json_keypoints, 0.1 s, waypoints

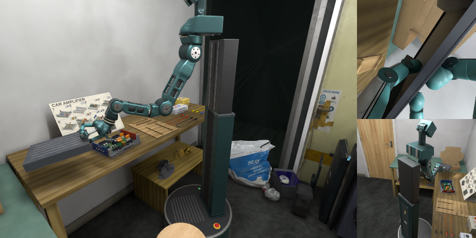R 686 184 1013, 90 28 -33, 32 10 94, 10, tips 0 0 152, 17 10 112, -17 10 112. Base. Camera 389 1072 1422, -20 -91 -35, -98 22 0
{"arm": {"points": [577.4, 150.4, 1052.2, 680.9, 182.6, 998.5, 690.3, 185.5, 1026.7], "thumb": [0.0, 0.2, 152.4], "index": [17.3, 10.0, 112.3], "middle": [-16.9, 9.8, 112.0]}, "base": [0.0, 0.0, 0.000]}

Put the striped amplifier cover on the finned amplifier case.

{"arm": {"points": [562.4, 128.6, 1059.6, 665.3, 160.6, 1003.7, 676.5, 164.1, 1038.3], "thumb": [0.0, 12.2, 144.2], "index": [16.6, 9.2, 112.9], "middle": [-15.9, 9.8, 114.0]}, "base": [-0.1, 0.0, 0.001]}
